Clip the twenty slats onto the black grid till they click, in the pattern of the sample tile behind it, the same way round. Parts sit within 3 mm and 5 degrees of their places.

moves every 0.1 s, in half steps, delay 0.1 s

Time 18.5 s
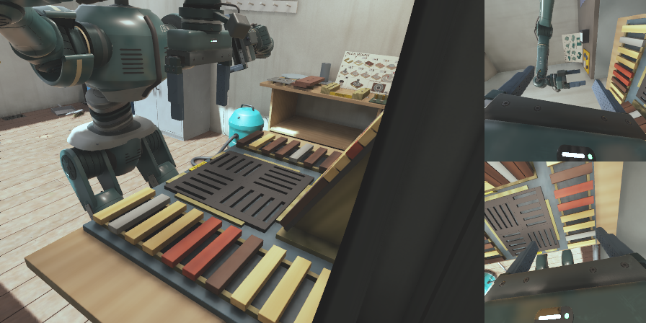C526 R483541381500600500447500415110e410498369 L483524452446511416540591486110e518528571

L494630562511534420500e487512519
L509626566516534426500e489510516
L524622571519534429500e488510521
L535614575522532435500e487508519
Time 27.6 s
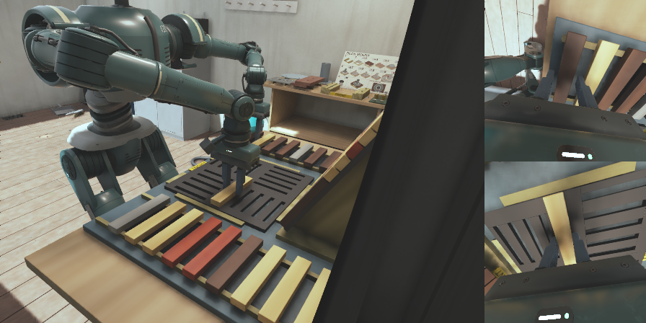C526 R498602416500600500415499553027e438522379 L512602510499600500584501446042e508537584

R500502500500500500507
hold
hold
R500498500 L500500500500500500478
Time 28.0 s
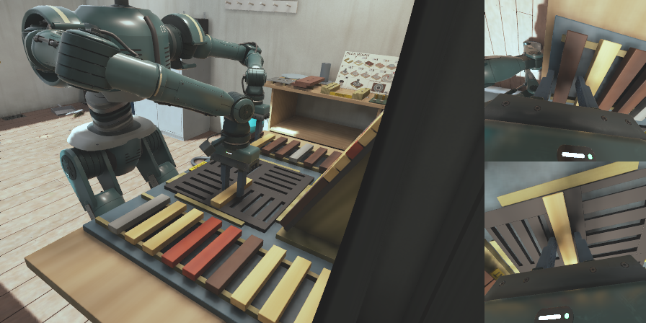C526 R498603416500600500415500553034e438522379 L512603510499600500584501445042e508538584

R500480500
R500462500500500500474
R500470500
hold
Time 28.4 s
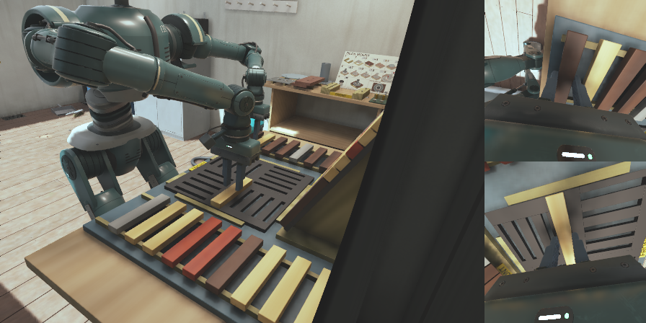C526 R499598416500600500415500553021e437520379 L512603510499600500584501445027e508538584

R500504500
R500512500 L500498500500500500492
R500522500
R500526500 L500494500500502500500
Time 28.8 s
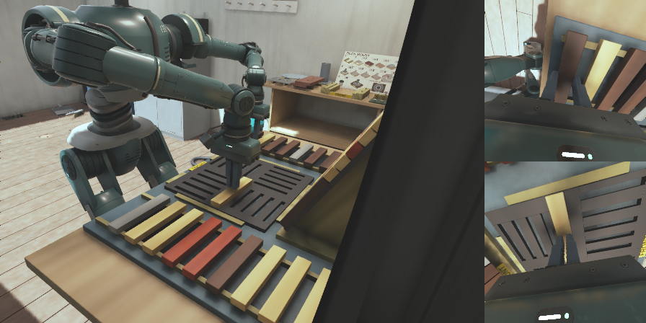C526 R498599416500600500415500553006e437520379 L512603510499600500584501445027e508538584

R500528500 L500472500500514500500
R500534500 L500448498500528500500
R500536500 L498452488502536500500
R500530500 L495472474502538502500
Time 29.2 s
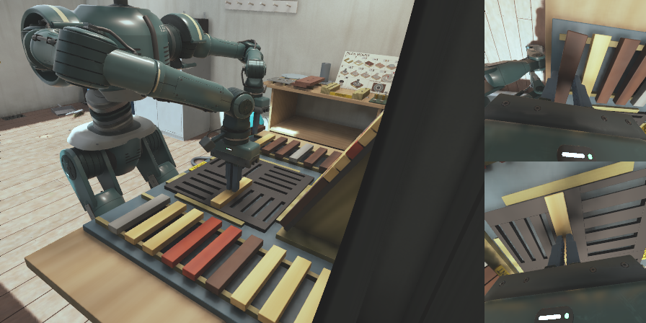C526 R498601416500600500415500553006e438521379 L511595510500600500575500434027e508536585

R500504500 L487484454500538502500
R498478498502502500536 L482486436500538500500
R487464494 L474488426500538500500
R471466485500500500500 L471492422500536500500
